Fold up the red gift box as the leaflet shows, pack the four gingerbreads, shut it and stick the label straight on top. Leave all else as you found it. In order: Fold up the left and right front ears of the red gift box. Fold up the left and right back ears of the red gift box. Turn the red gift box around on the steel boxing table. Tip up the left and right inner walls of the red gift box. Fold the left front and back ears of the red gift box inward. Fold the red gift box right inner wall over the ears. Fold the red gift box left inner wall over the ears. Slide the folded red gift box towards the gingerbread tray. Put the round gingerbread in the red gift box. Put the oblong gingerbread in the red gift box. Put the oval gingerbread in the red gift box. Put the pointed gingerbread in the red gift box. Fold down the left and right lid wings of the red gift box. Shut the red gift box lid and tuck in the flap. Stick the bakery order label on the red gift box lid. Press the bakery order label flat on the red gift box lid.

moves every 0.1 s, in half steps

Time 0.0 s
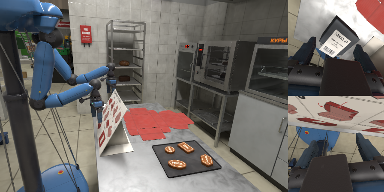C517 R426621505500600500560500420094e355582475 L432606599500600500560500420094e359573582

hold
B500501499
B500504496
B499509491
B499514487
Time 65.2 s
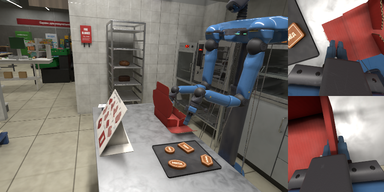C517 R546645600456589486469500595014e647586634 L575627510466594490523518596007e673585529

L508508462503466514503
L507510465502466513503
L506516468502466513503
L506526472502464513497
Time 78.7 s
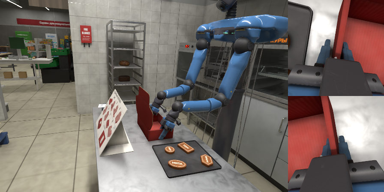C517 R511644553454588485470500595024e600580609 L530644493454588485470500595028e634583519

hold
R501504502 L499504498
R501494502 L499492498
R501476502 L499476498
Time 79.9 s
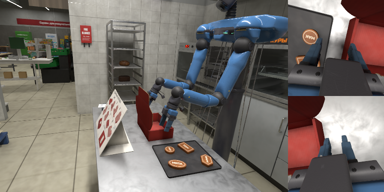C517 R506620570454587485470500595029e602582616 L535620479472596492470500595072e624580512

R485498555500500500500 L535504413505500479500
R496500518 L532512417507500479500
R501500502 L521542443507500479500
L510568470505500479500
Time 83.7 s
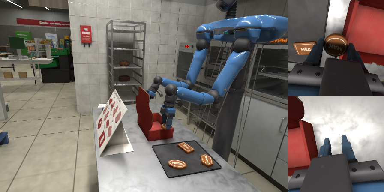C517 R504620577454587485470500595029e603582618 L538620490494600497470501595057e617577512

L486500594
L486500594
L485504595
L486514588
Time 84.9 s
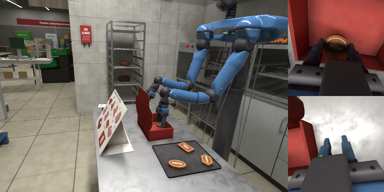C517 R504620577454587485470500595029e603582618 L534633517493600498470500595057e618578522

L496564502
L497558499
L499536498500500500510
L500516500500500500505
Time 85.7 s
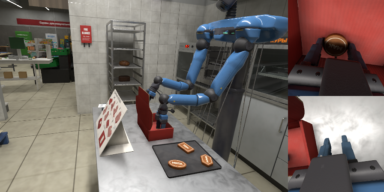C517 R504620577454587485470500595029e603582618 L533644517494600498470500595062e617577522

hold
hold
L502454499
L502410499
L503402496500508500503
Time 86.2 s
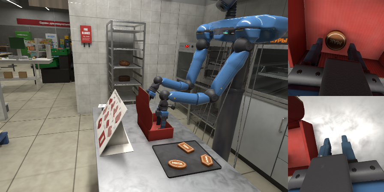C517 R504620577454587485470500595029e603582618 L534635517493600498470500595062e617578522

L506416490500516500508
L518442473500524500500
L530466458500532500513
L537486448499536498500
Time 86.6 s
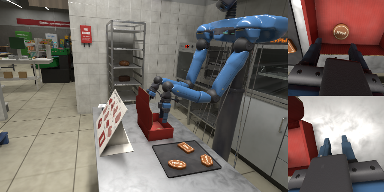C517 R504620577454587485470500595029e603582618 L537621512493600499487500599075e620579520

L538496445499538498506
L538500445500538500500
L538500445500536500500
L537502444499536498500
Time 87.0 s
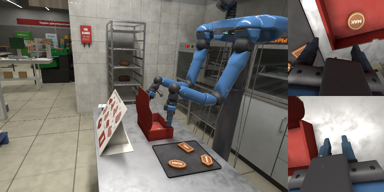C517 R504620577454587485470500595029e603582618 L546621499493600501516500599081e626581517

L535502445500536500500
L538502445500536500500
L539500445500536500500
L538500445499536498500
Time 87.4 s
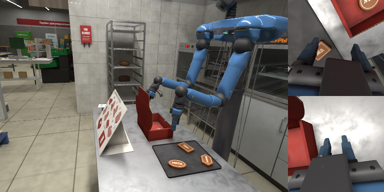C517 R504620577454587485470500595029e603582618 L554621487493600504543500590081e630582514

L538500445497536499500
L537500444498536501500
L538502445500538500500
L537508448500538500500
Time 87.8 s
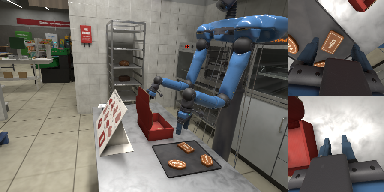C517 R504620577454587485470500595029e603582618 L562621475494600505567500575081e633582511

L532518453499536498500
L521538470499536498500
L509552487498534501500
L503536496498520501500
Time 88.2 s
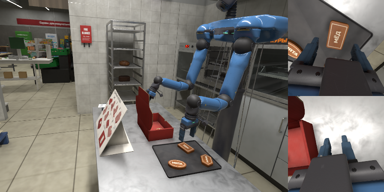C517 R504620577454587485470500595029e603582618 L567629468496600506584500554081e634582510

L500510500
hold
hold
L504528503500498500492
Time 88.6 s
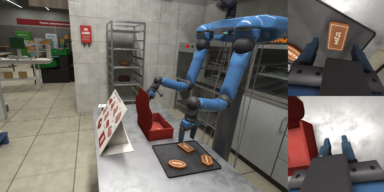C517 R504620577454587485470500595029e603582618 L567631468496600506586500551081e634582510

L506556504
L505560502500498500500
L503550501
L503530501
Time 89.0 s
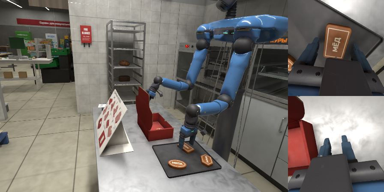C517 R504620577454587485470500595029e603582618 L568643468497600506585500553072e636583511

hold
hold
L500498500500500500479
hold
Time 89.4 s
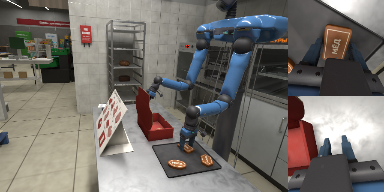C517 R504620577454587485470500595029e603582618 L568644468496600506585500553059e636583511

hold
hold
hold
L500500500500500500493
L500500500500500500504
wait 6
L500458500500496500500
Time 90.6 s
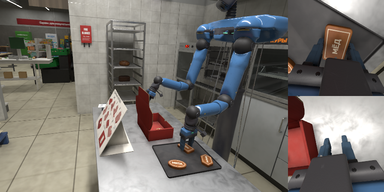C517 R504620577454587485470500595029e603582618 L568644468496600506585500553057e636583511

L498416501500490500500
L495406507500480500500
L489416519500470500500
L474438538502464499500
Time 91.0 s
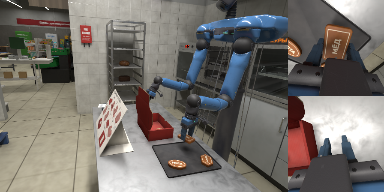C517 R504620577454587485470500595029e603582618 L567626470495600505576501565057e635582511

L458460555502464499500
L451480563500466500500
L449492568500464500500
L450498570501464502500
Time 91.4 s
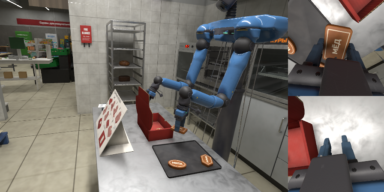C517 R504620577454587485470500595029e603582618 L557620483495600503556500583057e630582513

L450498570501466502500
L449498568502466499500
L447500569502464499500
L447500569501464502500
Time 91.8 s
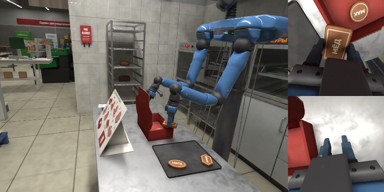C517 R504619577454587485470500595029e603582618 L545620498494600502531500595057e624580516

L449498568501464502500
L449498568501464502500
L450498570500464500500
L450498570500466500500
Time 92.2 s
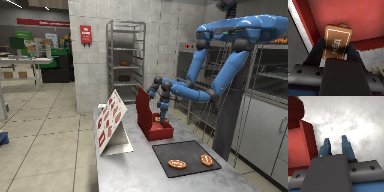C517 R504620577454587485470500595029e603582618 L533620514494600500504500600057e616577521

L447498569501466502500
L447498569501464502500
L449498568500466500500
L447502569500474500500
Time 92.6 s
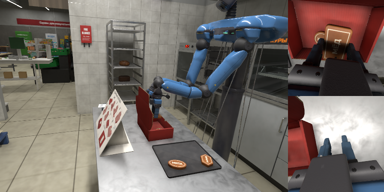C517 R504620577454587485470500595029e603582618 L522620529494600498477501597057e605571527

L446514567501484502500
L455544545501492502500
L466568517
L483548502
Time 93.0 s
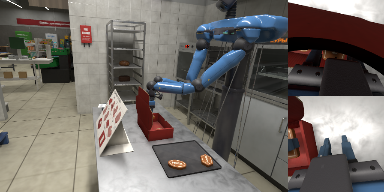C517 R504620577454587485470500595029e603582618 L512630539494600497469501595057e594562531

hold
L501500497
hold
hold
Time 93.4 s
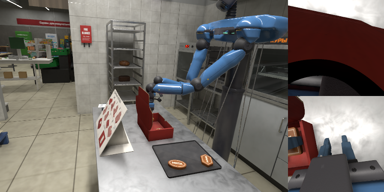C517 R504620577454587485470500595029e603582618 L511632539493600498470500595057e593561531

L495536498
L492568497
L495560498
L499536498501500502510
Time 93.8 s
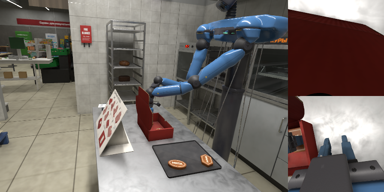C517 R504620577454587485470500595029e603582618 L510642539494600498470500595057e588556532

L502516499501500502507
L502504499500500500500
hold
L500500500
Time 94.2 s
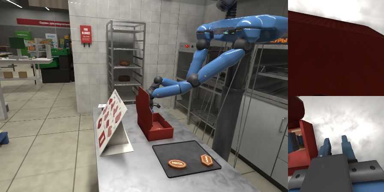C517 R504619577454587485470500595029e603582618 L510644538494600498470500595064e587555532

hold
hold
hold
hold
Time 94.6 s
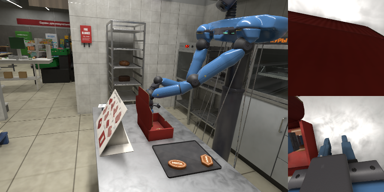C517 R504620577454587485470500595029e603582618 L510644538493600498470500595064e587555532

L500462500
L500424500
L505408493
L509404482500500500503
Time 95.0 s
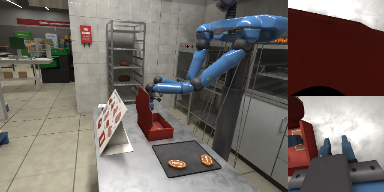C517 R504620577454587485470500595029e603582618 L510628537493600498470500595064e593561531

L518428455500502500500
L527464424499506498508
L534490403501510497500
L536500397501512497506
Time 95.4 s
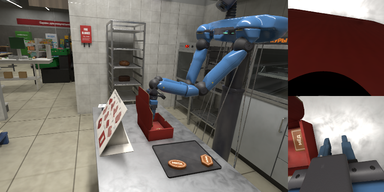C517 R504620577454587485470500595029e603582618 L516621520493600499475499597077e599567524

L536502397499514498500
L537502399498514501505
L538502401498514501500
L536500402499514498500
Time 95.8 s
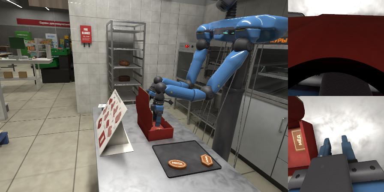C517 R504620577454587485470500595029e603582618 L525621498493600499486500599083e606571515

L535500400500514500500
L534502398500514500500
L532502399499514498500
L532498399497512499500
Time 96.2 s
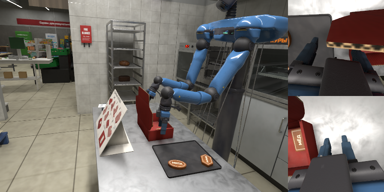C517 R504620577454587485470500595029e603582618 L532621475493600500497500600083e609571507

L533498401498512501500
L533500401500514500500
L532500399500514500500
L532500399498514501500
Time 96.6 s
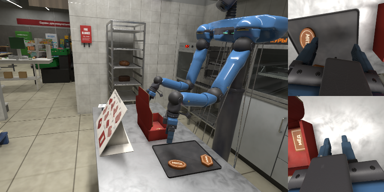C517 R504620577454587485470500595029e603582618 L540621453493600501507499600083e611569497

L534500398498514501500
L532500399500514500500
L528522417499514498500
L519554444497514499500
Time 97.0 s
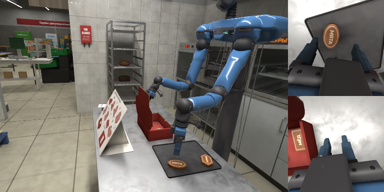C517 R504619577454587485470500595029e603582618 L546625433493600502518499598083e610564486

L510554470498510501500
L504526489
hold
hold
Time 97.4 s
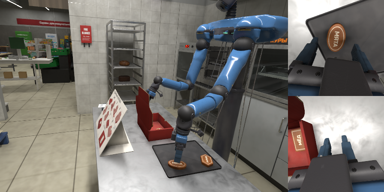C517 R504620577454587485470500595029e603582618 L547631430493600502522500598083e610562483

hold
hold
L504526500500494500489
L509552500500490500500
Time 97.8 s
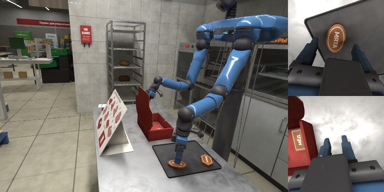C517 R504620577454587485470500595029e603582618 L548635431493600501519500598082e610562483

L506560499
L502552499500496500500
L500530500
hold
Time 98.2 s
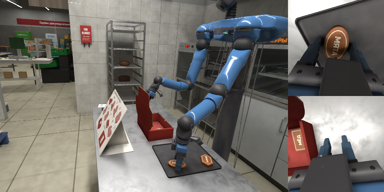C517 R504620577454587485470500595029e603582618 L548644430493600501516500599072e608560481

L500498500
L501498502500500500479
hold
hold
